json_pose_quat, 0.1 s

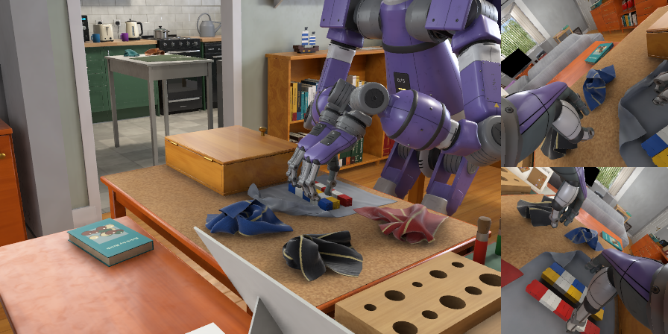R 383 30 836, 0 0 -100, 100 1 0, 96, tips 15 -12 123, 21 106 124, 4 106 126, -13 107 121. L 490 163 863, 0 0 -100, -99 17 0, 26, tips 15 -26 124, 21 -67 126, 4 -68 126, -12 -68 121. Base. Camera 1189 924 1239, -54 -79 -30, -83 56 -1
{"right": {"position": [0.383, 0.030, 0.836], "rotation": [0.001, -0.702, -0.712, 0.001], "gripper": 0.096, "thumb": [0.015, -0.012, 0.123], "index": [0.021, 0.106, 0.124], "middle": [0.004, 0.106, 0.126], "ring": [-0.013, 0.107, 0.121]}, "left": {"position": [0.490, 0.163, 0.863], "rotation": [0.001, 0.643, -0.766, 0.000], "gripper": 0.026, "thumb": [0.015, -0.026, 0.124], "index": [0.021, -0.067, 0.126], "middle": [0.004, -0.068, 0.126], "ring": [-0.012, -0.068, 0.121]}, "base": [0.000, 0.000, 0.000]}

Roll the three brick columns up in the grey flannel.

{"right": {"position": [0.375, 0.035, 0.834], "rotation": [0.001, -0.704, -0.710, 0.001], "index": [0.021, 0.105, 0.124], "ring": [-0.012, 0.107, 0.121]}, "left": {"gripper": 0.027, "index": [0.021, -0.068, 0.126], "middle": [0.004, -0.067, 0.126]}}
